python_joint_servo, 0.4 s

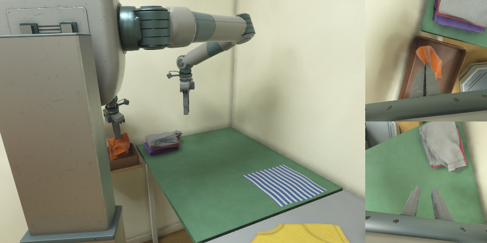R joints 92 55 -117 103 85 -65 -31, 571 -366 1032, 0 0 -100, 98 -18 0, 30. L joints 52 17 -82 91 37 -82 28, 606 20 893, 29 0 -96, -69 -69 -21, 3. Torso joints 925. Base. Camera -690 -282 1414, 94 -5 -33, -6 -100 -3
right.servo_j([1.610, 0.961, -2.039, 1.802, 1.486, -1.136, -0.537])
right.gripper.move(0.030)
left.servo_j([0.902, 0.293, -1.434, 1.584, 0.647, -1.425, 0.493])
left.gripper.move(0.003)
torso.move(0.925)
base.move(0.000, 0.000, 0.000)

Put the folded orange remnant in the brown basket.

left.servo_j([0.855, 0.333, -1.327, 1.608, 0.696, -1.399, 0.681])
left.gripper.move(0.000)
base.move(0.000, 0.000, 0.001)
